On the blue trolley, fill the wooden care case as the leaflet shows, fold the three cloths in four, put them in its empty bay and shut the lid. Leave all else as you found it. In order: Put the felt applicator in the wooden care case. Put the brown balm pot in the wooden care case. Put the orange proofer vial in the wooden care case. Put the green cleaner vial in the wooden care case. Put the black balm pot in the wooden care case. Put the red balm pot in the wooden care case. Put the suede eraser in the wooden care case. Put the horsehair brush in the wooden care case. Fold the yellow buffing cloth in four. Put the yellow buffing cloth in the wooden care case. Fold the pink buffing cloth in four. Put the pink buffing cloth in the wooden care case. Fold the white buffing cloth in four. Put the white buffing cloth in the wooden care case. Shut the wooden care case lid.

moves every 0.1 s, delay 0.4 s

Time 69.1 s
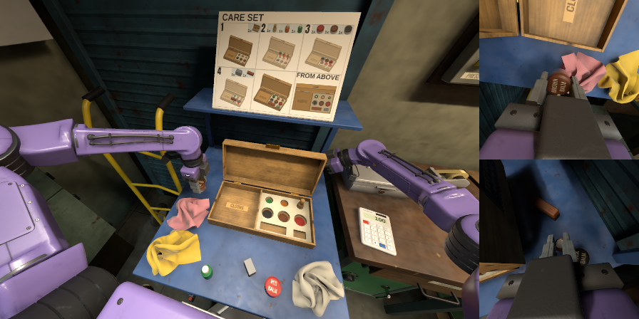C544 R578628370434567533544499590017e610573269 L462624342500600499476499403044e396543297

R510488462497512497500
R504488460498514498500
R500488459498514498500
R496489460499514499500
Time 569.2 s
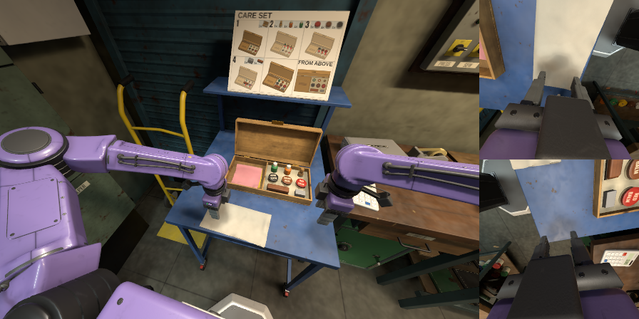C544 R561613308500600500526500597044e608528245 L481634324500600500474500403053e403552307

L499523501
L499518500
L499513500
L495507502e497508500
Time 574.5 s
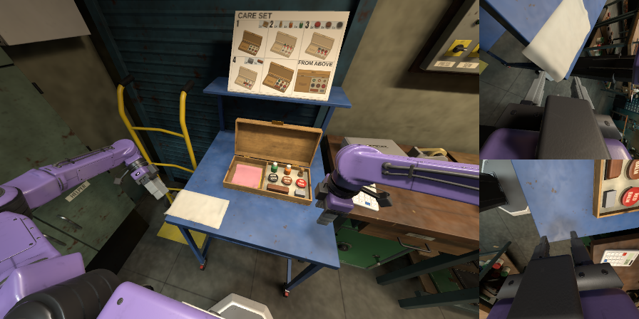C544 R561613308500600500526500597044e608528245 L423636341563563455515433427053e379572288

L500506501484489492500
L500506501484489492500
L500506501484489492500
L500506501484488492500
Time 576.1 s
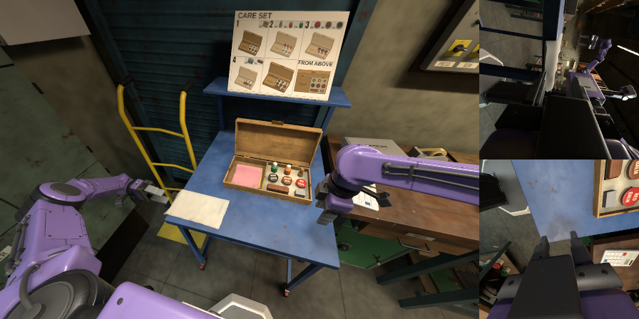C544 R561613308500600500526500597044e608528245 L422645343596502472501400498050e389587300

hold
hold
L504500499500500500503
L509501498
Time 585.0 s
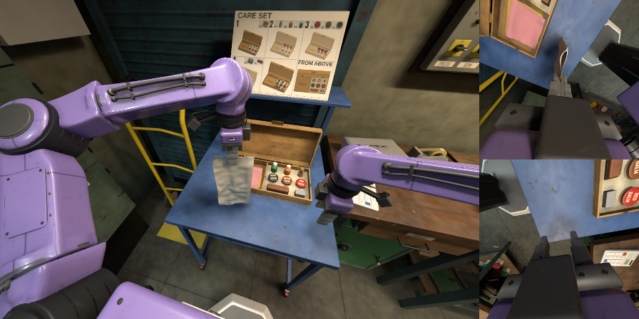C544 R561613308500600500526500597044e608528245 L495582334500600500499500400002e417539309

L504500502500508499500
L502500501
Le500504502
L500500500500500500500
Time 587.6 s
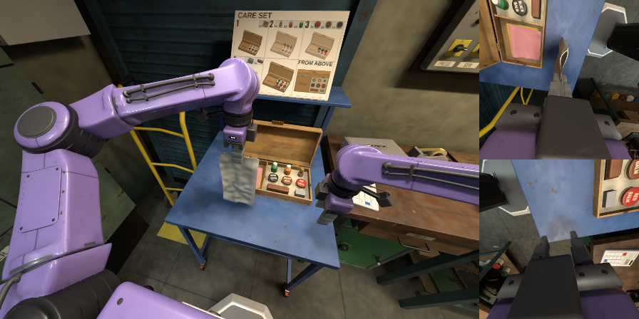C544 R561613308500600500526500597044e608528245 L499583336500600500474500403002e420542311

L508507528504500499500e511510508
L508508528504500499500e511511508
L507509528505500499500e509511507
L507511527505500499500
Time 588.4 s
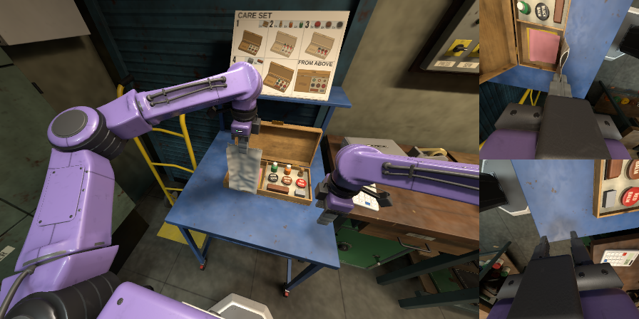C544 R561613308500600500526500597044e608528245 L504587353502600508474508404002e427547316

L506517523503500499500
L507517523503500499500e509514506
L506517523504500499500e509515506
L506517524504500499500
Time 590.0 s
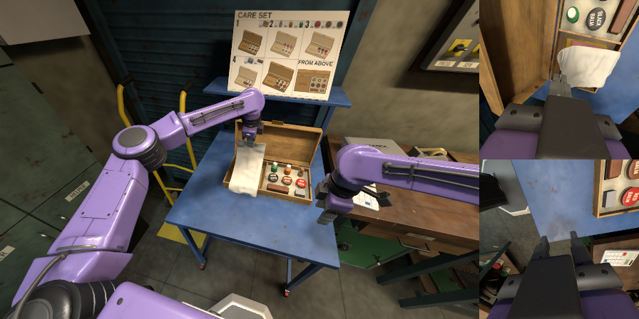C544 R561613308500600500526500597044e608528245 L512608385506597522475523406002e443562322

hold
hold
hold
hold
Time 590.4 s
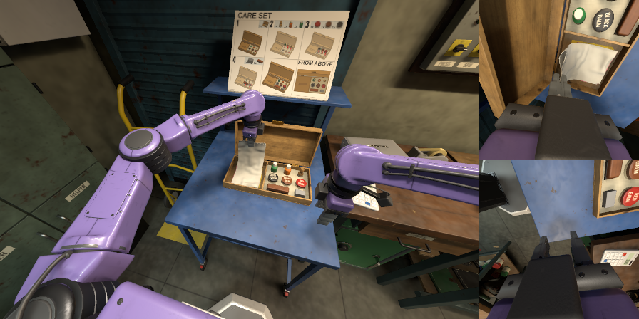C544 R561613308500600500526500597044e608528245 L513609387506597523475524406002e444562322

hold
hold
hold
L499504499
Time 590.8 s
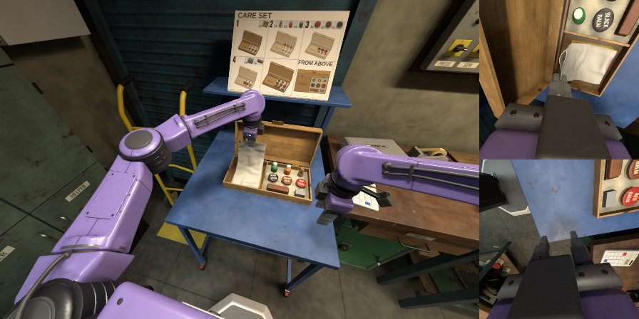C544 R561613308500600500526500597044e608528245 L513609387506597523475524406002e444562322

L499509497499500500500
L498517495498500501500
L498521492496500501500
L497523489492500502500
L497522486489500502500
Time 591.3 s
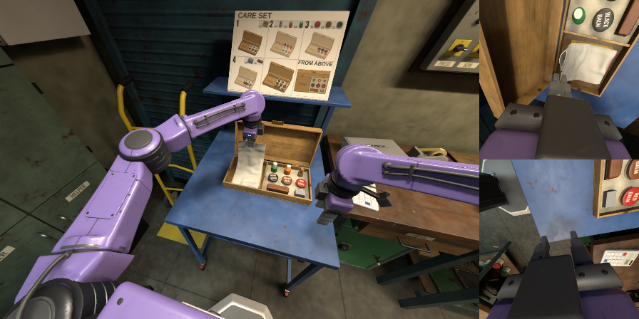C544 R561613308500600500526500597044e608528245 L513610387506597523475524406002e444563322

L496520484486500503500
L496519482484500504500
L495518482483501505500e517512500
L495517481483501505500e517514500
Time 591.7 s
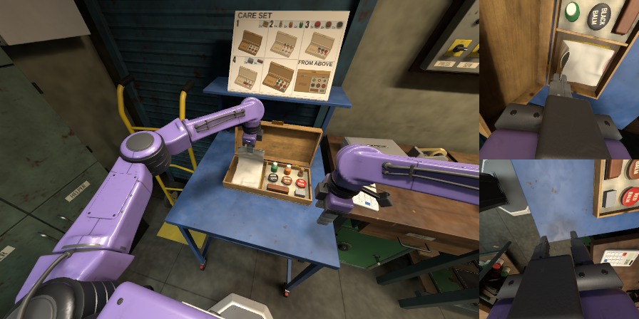C544 R561613308500600500526500597044e608528245 L512617384504599516475516405002e444565323

L495517482483500505500
L495517482484500504500
L495517482487500503500
L495517482491500503500
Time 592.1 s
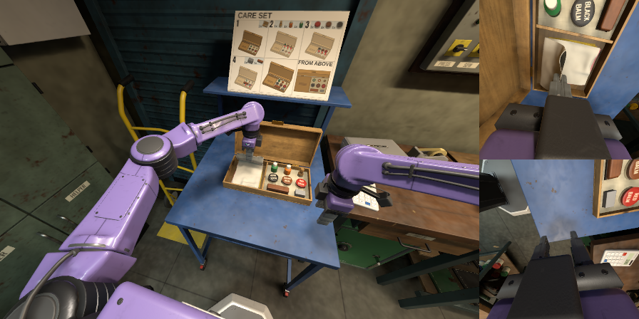C544 R561613308500600500526500597044e608528245 L510624378499600497474497404002e449569323

L495518481497500501500
L495518482503500500500
L496518483508500498500
L496516485511500497500
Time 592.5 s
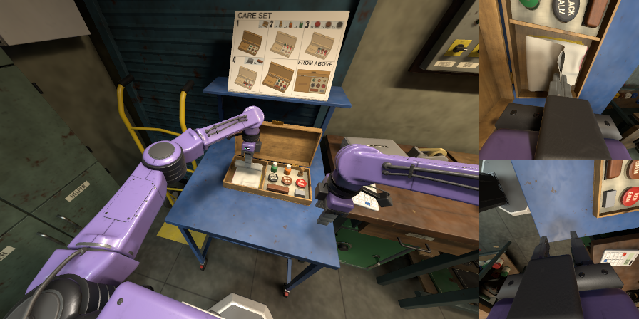C544 R561613308500600500526500597044e607528245 L509629372495598481474480405002e452572323

L497514488513500496500
L498511491515500495500e467504499
L499508493516500495500
L499505495516500495500
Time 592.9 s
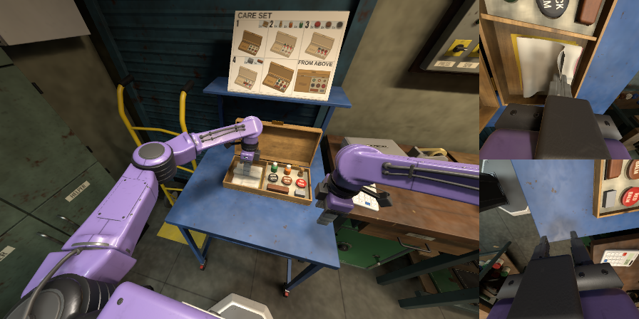C544 R561613308500600500526500597044e608528245 L507636366496599488474487404002e442573323

L499504497514500496500
L500502498510500497500
L500501499506500498500
hold
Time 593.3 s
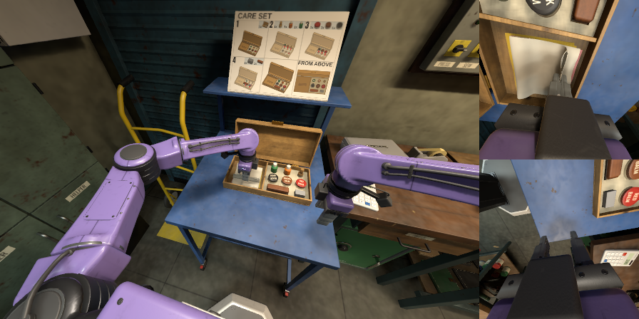C544 R561614308500600500526500597044e608528245 L507639363501600506474506404002e432574323

L500500500
hold
hold
L500499500500500500520
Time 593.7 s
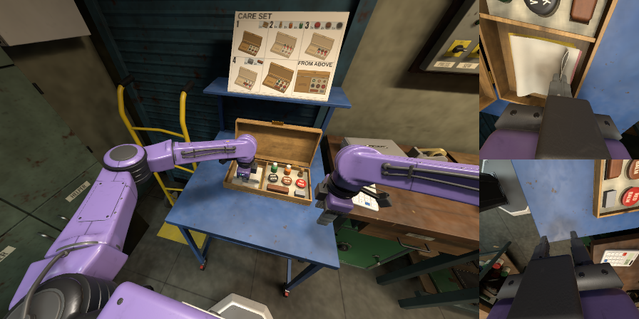C544 R561614308500600500526500597044e608528245 L506640363504599515475515405002e428574322

L500498500500500500531
L500496500
L500495500
L500492500500500500503
L500489500
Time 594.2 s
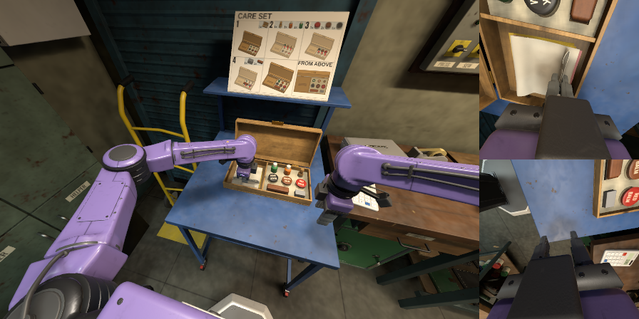C544 R561614308500600500526500597044e608528245 L506640363504599515475516405034e428574322

L500484500
L500479500
L500474500e499491499
L500472500
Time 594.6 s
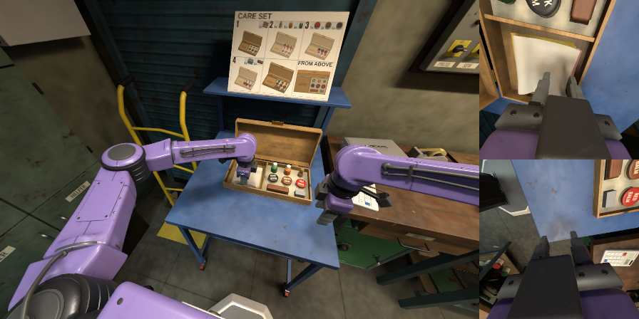C544 R561614308500600500526500597044e608528245 L507637363504599515475516405036e428572322

L500476499
L500480500
L500488500
hold
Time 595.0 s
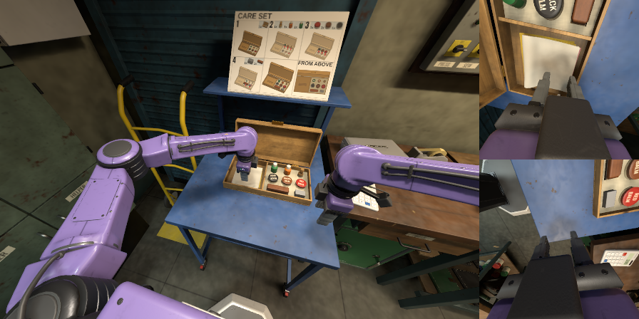C544 R561614308500600500526500597044e608528245 L507629363504599515475516405036e427569322

hold
hold
L501496500502503501500
L502491501503507503505
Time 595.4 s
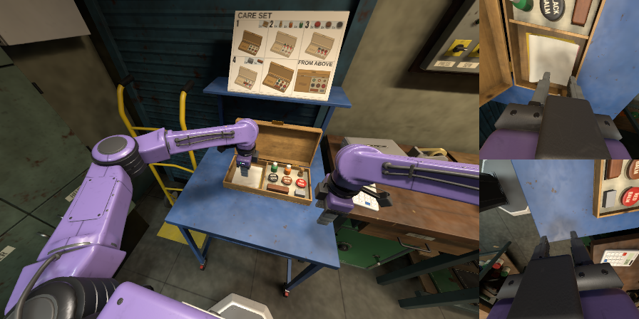C544 R561613308500600500526500597044e608528245 L507624363504599515475516405036e427566321

L504483502505512505500
L505477503506516506504
L506473503508519507500e507492500
L506472504508520507504
L506473504508520507500
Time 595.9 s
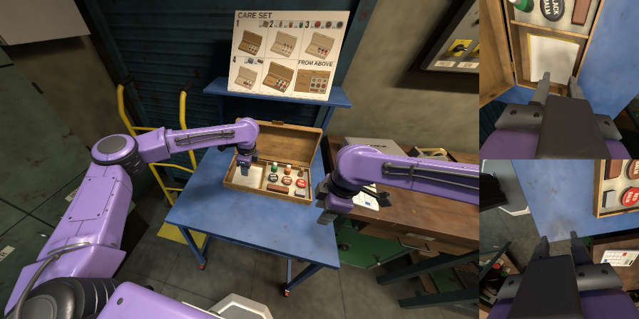C544 R561613308500600500526500597044e608528245 L507622363503599517470517406041e428565321

L507472504508520507503
L508473505508520508500
L509474506508520508500
L511475508508520507500
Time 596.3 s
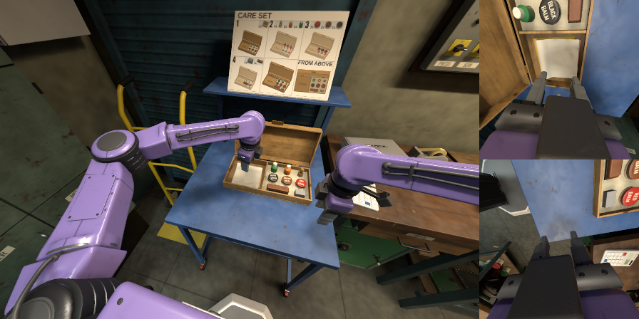C544 R561613308500600500526500597044e608528245 L509614364500597525449521417048e430562321

L513476509508520507505e510496500
L515476511509520507500e513498501
L517477512509520507500e515499501
L517477513509520507500e515499501
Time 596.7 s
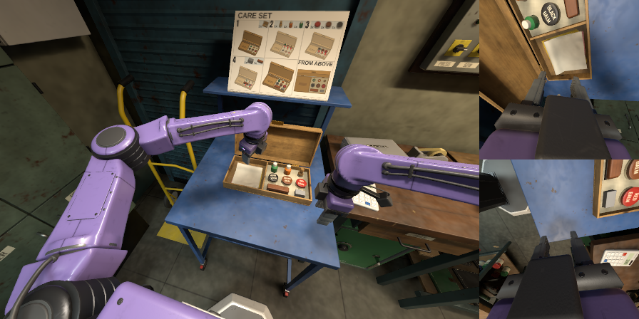C544 R561613308500600500526500597044e608528245 L512605366499594534429523433051e433558321

L518478512508520507505
L518478512508520507500
L518478512508520507500
L518478513509520507500
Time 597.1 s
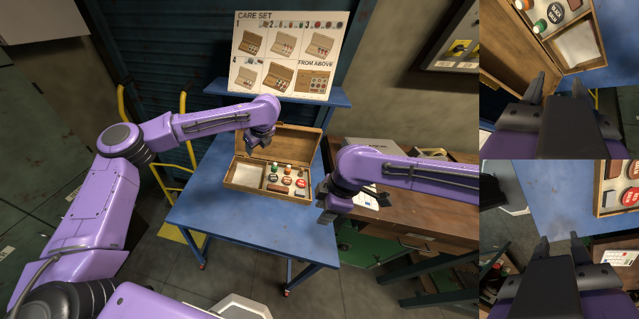C544 R561613308500600500526500597044e608528245 L517597370500590543414522454056e438558321

L518479515508520507504
L519482520508519507500e516504500
L520486525508518506500e520506501
L522491531508517506500e523508500
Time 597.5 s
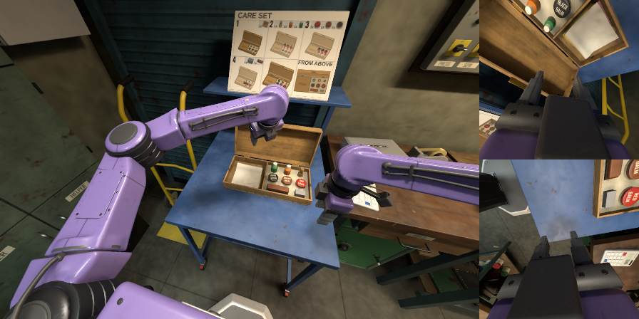C544 R561613308500600500526500597044e608528245 L523589374504586551404517477061e443557321

L523495536507516506500e527509498
L523497538507516506500
L523498539507515505500
L519498534506513504500
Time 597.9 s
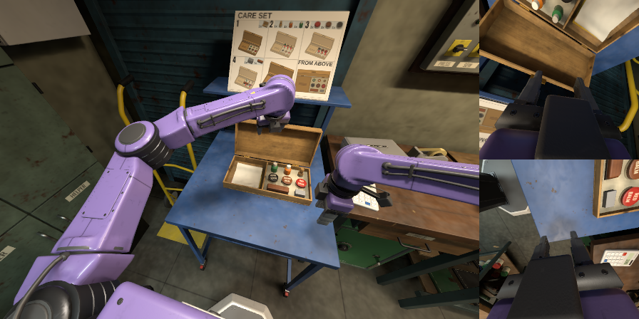C544 R561613308500600500526500597044e608528245 L529583381509582557401510500065e449558321

L515498526505510503500
L509499515
hold
hold
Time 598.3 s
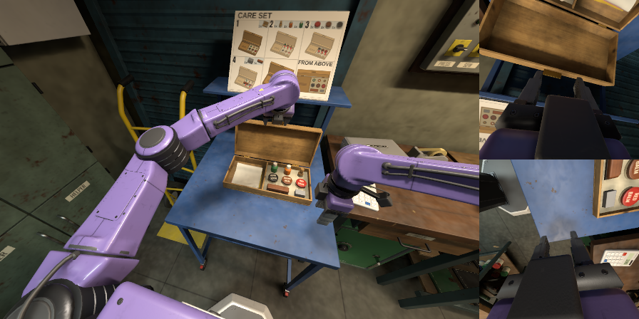C544 R561613308500600500526500597044e607528245 L537582394514578561402503519065e460560319

hold
hold
L500503503
L501505505
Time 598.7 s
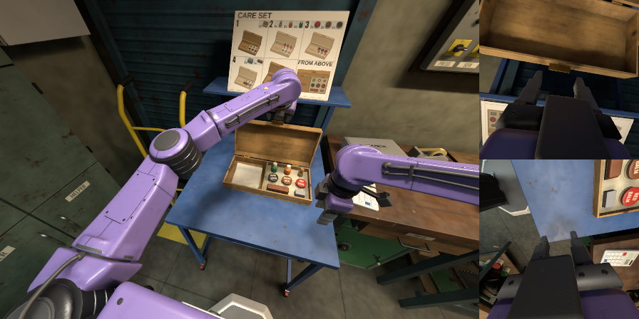C544 R561613308500600500526500597044e608528245 L540582399516577562403500526065e464560318

L502509508
L503512510500500500497
L503514511
L503514511
L502512510
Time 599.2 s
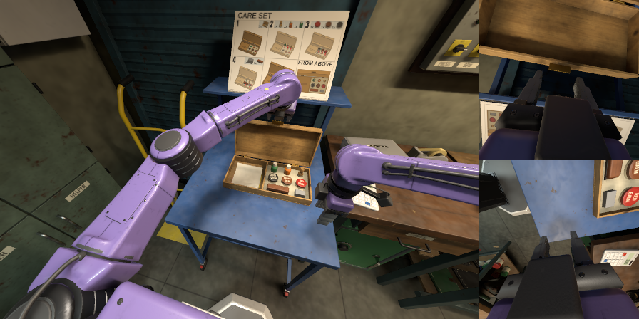C544 R561613308500600500526500597044e608528245 L540583400516577562403500526065e465560318

L502510508
L501507505
L502504503
hold
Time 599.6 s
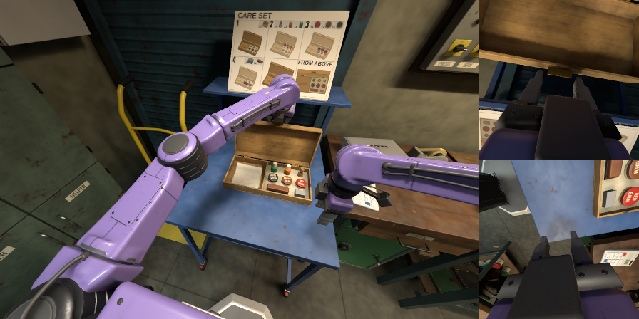C544 R561613308500600500526500597044e608528245 L541588403516577562403500526062e469562317

hold
hold
L499500500500500500492
hold
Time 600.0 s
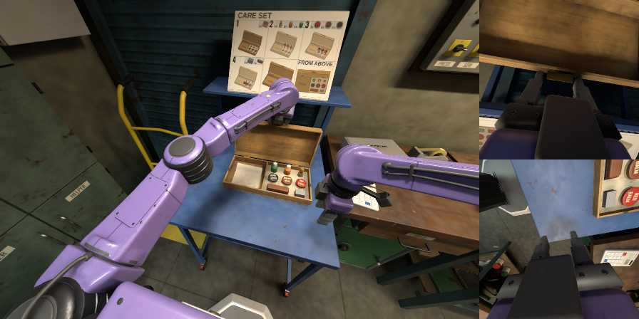C544 R561613308500600500526500597044e608528245 L542590405516577562403500526062e472563316

hold
L500500500
L500500500500500500492
hold
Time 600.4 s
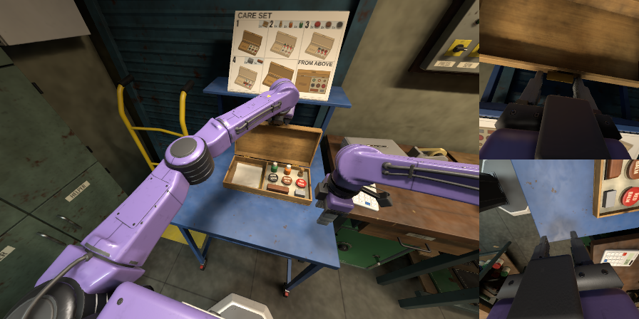C544 R561613308500600500526500597044e608528245 L542590405516577562403500526054e472563316

L500500500500500500490
hold
hold
hold
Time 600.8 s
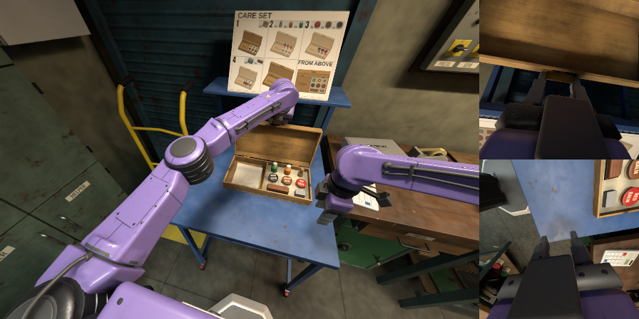C544 R561613308500600500526500597044e608528245 L542590405516577562403500526050e472563316

L500499498
L499499496501500500500
L498497492502500499500e481503508
L497497488503500499500
L496496484503501499500
L495496481503501499500
